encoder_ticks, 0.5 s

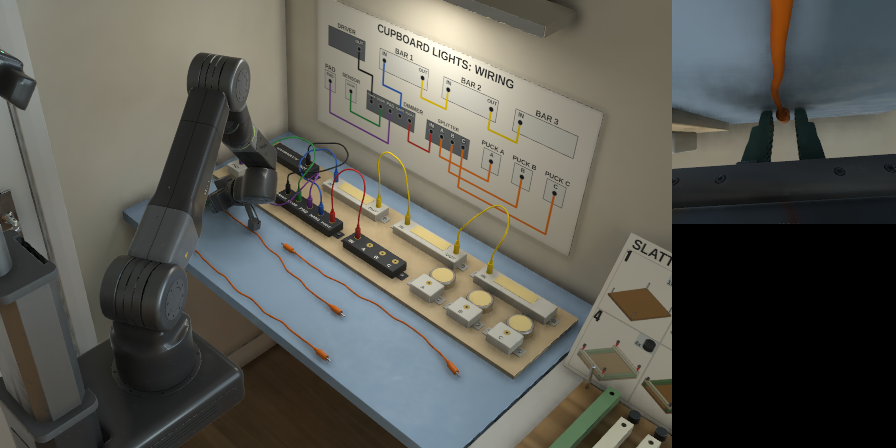R joints -27 65 74 81 50 52, 517 414 15, -6 83 -56, -100 -6 0, 21. Torso joints 503. Camera -469 -955 1233, 57 54 -61, 69 -72 1
1740,2792,2885,2971,2622,2635,21,503

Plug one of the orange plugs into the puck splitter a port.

1740,2792,2884,2970,2621,2636,0,503
